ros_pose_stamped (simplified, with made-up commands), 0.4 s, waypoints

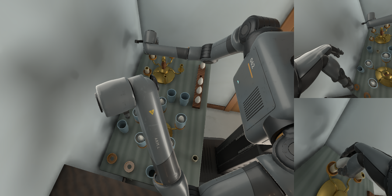R 503 -582 174, 0 -1 -100, -12 -99 1, 25, tips 15 25 123, 25 69 125, 6 65 124, -13 42 57. L 558 48 524, 0 -1 -100, -62 78 -1, 96, tips 17 13 122, 29 -106 123, 6 -107 125, -13 -40 67. Base. Camera 394 319 1018, 12 -51 -86, -99 -8 -8
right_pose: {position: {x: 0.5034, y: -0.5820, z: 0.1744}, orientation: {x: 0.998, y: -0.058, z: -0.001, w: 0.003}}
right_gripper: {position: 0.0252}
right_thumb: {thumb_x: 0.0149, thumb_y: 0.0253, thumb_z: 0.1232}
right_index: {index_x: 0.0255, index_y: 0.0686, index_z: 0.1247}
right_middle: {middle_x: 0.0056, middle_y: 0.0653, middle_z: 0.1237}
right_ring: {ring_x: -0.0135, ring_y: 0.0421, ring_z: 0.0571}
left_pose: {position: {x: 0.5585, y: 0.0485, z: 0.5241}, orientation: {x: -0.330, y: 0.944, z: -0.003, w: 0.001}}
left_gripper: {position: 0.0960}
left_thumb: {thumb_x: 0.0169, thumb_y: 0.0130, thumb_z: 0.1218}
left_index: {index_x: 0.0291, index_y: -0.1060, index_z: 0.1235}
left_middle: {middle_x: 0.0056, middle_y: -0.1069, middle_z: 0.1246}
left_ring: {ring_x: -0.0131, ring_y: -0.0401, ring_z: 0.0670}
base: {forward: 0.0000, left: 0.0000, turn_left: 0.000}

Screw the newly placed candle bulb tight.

right_pose: {position: {x: 0.5045, y: -0.5825, z: 0.1754}, orientation: {x: 0.999, y: 0.033, z: -0.003, w: 0.004}}
right_gripper: {position: 0.0299}
right_thumb: {thumb_x: 0.0148, thumb_y: 0.0228, thumb_z: 0.1235}
right_index: {index_x: 0.0255, index_y: 0.0708, index_z: 0.1249}
right_middle: {middle_x: 0.0056, middle_y: 0.0674, middle_z: 0.1238}
right_ring: {ring_x: -0.0133, ring_y: 0.0414, ring_z: 0.0578}
left_pose: {position: {x: 0.5590, y: 0.0482, z: 0.5239}, orientation: {x: -0.330, y: 0.944, z: -0.003, w: 0.001}}
left_thumb: {thumb_x: 0.0169, thumb_y: 0.0127, thumb_z: 0.1220}
left_ring: {ring_x: -0.0129, ring_y: -0.0402, ring_z: 0.0669}
